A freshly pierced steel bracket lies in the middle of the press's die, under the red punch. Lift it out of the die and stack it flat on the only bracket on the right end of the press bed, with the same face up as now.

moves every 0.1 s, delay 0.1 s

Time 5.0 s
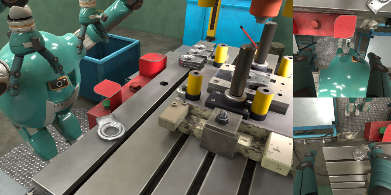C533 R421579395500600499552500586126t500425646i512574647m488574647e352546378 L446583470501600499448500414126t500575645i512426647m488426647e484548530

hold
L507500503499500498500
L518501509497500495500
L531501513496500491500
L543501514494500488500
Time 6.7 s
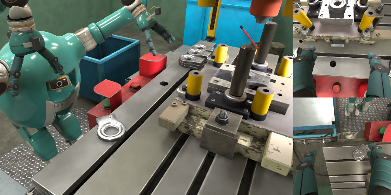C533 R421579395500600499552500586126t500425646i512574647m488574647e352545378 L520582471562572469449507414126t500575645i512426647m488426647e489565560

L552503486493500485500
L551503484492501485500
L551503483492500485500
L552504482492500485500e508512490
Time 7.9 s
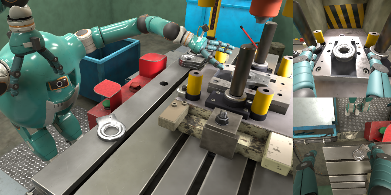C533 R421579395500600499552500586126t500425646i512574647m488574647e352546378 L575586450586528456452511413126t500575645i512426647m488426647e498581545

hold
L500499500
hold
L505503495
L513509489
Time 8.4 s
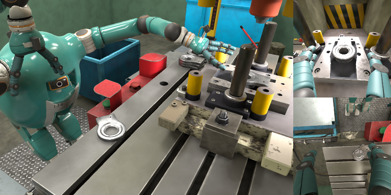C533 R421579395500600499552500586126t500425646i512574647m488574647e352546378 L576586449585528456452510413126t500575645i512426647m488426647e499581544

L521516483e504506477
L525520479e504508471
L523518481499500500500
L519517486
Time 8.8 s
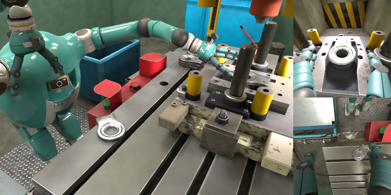C533 R422579395500600499552500586126t500425646i512574647m488574647e352545378 L584592443585528456452510413126t500575645i512426647m488426647e500584535

L514511491
L509509495
L505505497
hold
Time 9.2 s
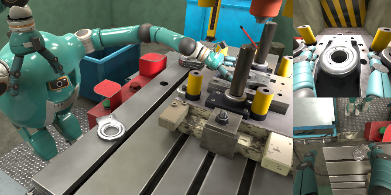C533 R421579395500600499552500586126t500425646i512574647m488574647e352546378 L590598438585528456452510413126t500575645i512426647m488426647e501588527

hold
Lt500499500i500502500m500502500
Lt500502498i500504500m500504500
Lt500489504i500518505m500518505
Lt500477507i500518505m500518505
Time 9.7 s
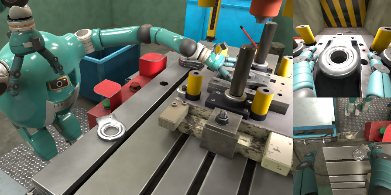C533 R421579395500600499552500586126t500425646i512574647m488574647e352546378 L591598438585528456452510413126t500575645i512430647m488430647e501588527

Lt500477507i500518504m500518504
Lt500477504i500519502m500519502
L499500498500501500500t500476502i500519501m500519502
Lt500476502i500518500
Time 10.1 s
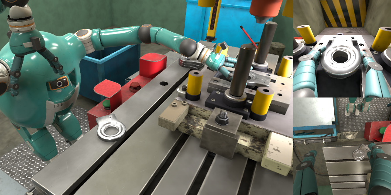C533 R421579395500600499552500586126t500425646i512574647m488574647e352546378 L591598438585528456452510413090t500554652i512453652m488440650e501588527

Lt500476501i500518499
L501500501t500475501i500518498
Lt500474500i500518497
Lt500474499i500517495
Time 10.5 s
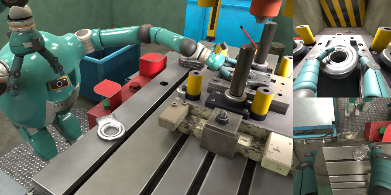C533 R421579395500600499552500586126t500425646i512574647m488574647e352546378 L591598437585528455451510413076t500548653i512476651m488434649e501588527

Lt500473499i500517495
L500499501
L501494501
L500487502
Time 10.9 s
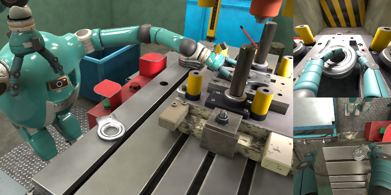C533 R421579394500600499552500586126t500425646i512574647m488574647e352546378 L591598437585528455451510413065t500544653i512493646m488431648e501588527

L495477504
L487470507
L473468510
L461470514
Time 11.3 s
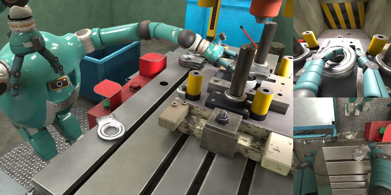C533 R422579395500600499552500586126t500425646i512574647m488574647e352546378 L587588439585528456452510413063t500543654i512495646m488430647e500584529

L453475513500501500500
L449481509500502500500e493485528
L448485504500502500500
L447487500501503500500
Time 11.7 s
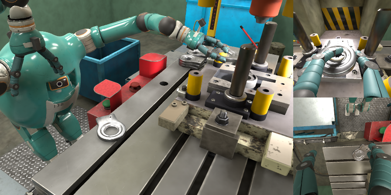C533 R422579395500600499552500586126t500425646i512574647m488574647e353546378 L567579445585527454450510414063t500543654i512495646m488430647e498578542

L446488495501503500500
L446491492500503500500
L446494488500503500500
L447497486500503500500e498489491
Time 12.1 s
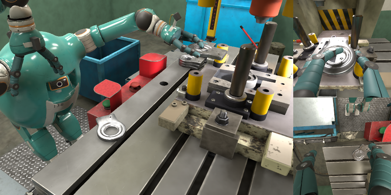C533 R422579395500600499552500586126t500425646i512574647m488574647e353546378 L543574443583527451447510416063t500543654i512495646m488430647e496573546

L447499484500504500500
L448502483
L448506481501503500500
L450507480501503500500
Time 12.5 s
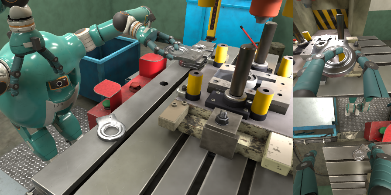C533 R422579395500600499552500586126t500425646i512574647m488574647e352545378 L520575436580527447443510418063t500543654i512495646m488430647e496570540

L450510480500503500500
L452514480500503499500e496493466
L453518479500503499500
L455521478500503500500
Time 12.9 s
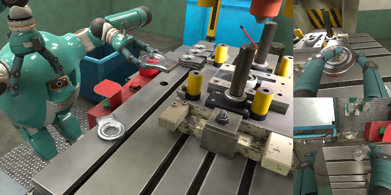C533 R422579395500600499552501586126t500425646i512574647m488574647e352546378 L499580428578527443439510421063t500543654i512495646m488430647e495567526

L458525478500503500500
L460530479500504500500e489501459
L463534480500504500500e485497461
L465536480500503500500e480490462
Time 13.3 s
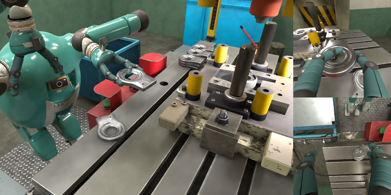C533 R422579395500600499552500586126t500425646i512574647m488574647e352546378 L480592419575527439435510425063t500543654i512495646m488430647e491567508

L468539480501502500500e476489461
L470539481500502500500e471488461
L474536484e470490464
L478531488e474496469
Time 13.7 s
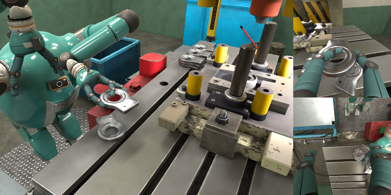C533 R422579394500600499552501586126t500425646i512574647m488574647e352546378 L466609411573527437433510427063t500543654i512495646m488430647e481563491

L484523491e479500476
L489516493e483499483
L494508496e489497491
hold
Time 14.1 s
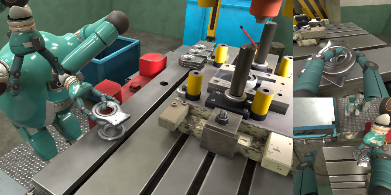C533 R422579395500600499552500586126t500425646i512574647m488574647e352545378 L460618407572528437433510427063t500543654i512495646m488430647e471562480

hold
hold
hold
L502505497500500499500
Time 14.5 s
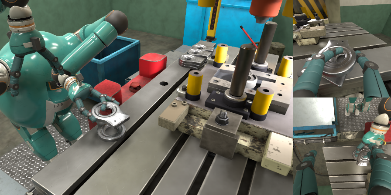C533 R422579395500600499552500586126t500425646i512574647m488574647e352545378 L460619407572528437433510427063t500543654i512495646m488430647e470562479

L505511494
L505517492
L504520493
L503518496
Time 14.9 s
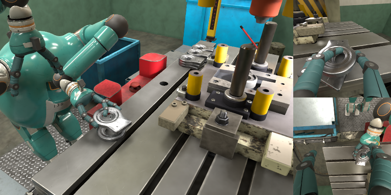C533 R422579395500600499552500586126t500425646i512574647m488574647e352545378 L462624405573527437433510427063t500543654i512495646m488430647e470565477

L501514499
L501510500e497502496
L500507500e494498496
L500503500e496497498
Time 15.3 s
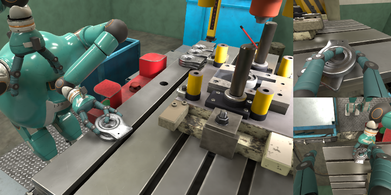C533 R422579395500600499552500586126t500425646i512574647m488574647e352545378 L462630404573527437433510427063t500543654i512495646m488430647e470569475

hold
L500501500
hold
Lt500499500i500490501m500498501
Lt500520496i500492500m500501502
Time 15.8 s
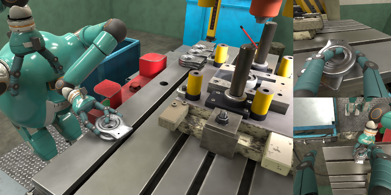C533 R421579395500600499552500586126t500425646i512574647m488574647e352545378 L462630404573527437433510427063t500542654i512495646m488429647e469568474

Lt500523496i500491500
Lt500523495i500490501m500501501
Lt500521493i500489501m500498499
Lt500516494i500491501m500497498
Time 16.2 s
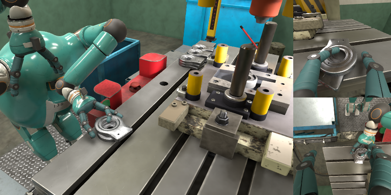C533 R422579395500600499552500586126t500425646i512574647m488574647e352545378 L462631404573527437433510427090t500564650i512485646m488428648e469568474

Lt500512495
Lt500508496m500499499
Lt500502499
Lt500498501
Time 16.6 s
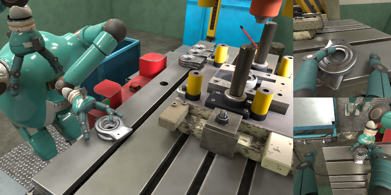C533 R421579395500600499552500586126t500425646i512574647m488574647e352545378 L462631404573527437433510427112t500581644i512476647m488426647e469568474

Lt500495502
hold
Lt500497501
L499499501t500493501i500468501m500508500
L496492504t500499501i500450500m500500499
L491484507m500498499
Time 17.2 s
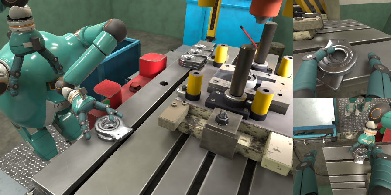C533 R421579395500600499552500586126t500425646i512574647m488574647e352545378 L462630404573527437433510427109t500575646i512469648m488428647e469568474

L484475513m500495500
L478470519
L474468522i500498499
L473471522m500501500
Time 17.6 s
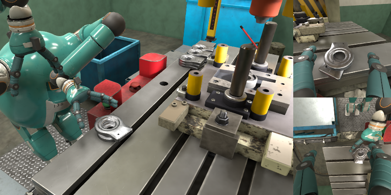C533 R421579395500600499552500586126t500425646i512574647m488574647e352545378 L456621409572527437432510427126t500576646i512427647m488425646e467561477

L477476519
L483483515e489485503
L491491508500500500500e493491502
L497497503
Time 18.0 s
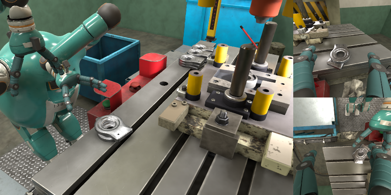C533 R421579395500600499552500586126t500425646i512574647m488574647e352545378 L446610418573527437433510427126t500576646i512426647m488426647e463554479

L500500500
hold
hold
hold
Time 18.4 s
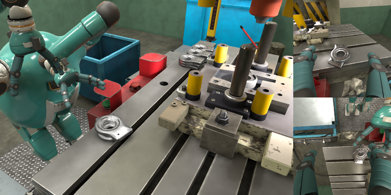C533 R422579395500600499552500586126t500425646i512574647m488574647e352546378 L445609419573527437432510427126t500576646i512426647m488426646e462553479

L500500500
hold
hold
hold
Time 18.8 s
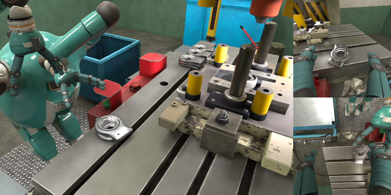C533 R421579395500600499552500586126t500425646i512574647m488574647e352546378 L445609419573527437432510427126t500576646i512426647m488426646e462553479

done
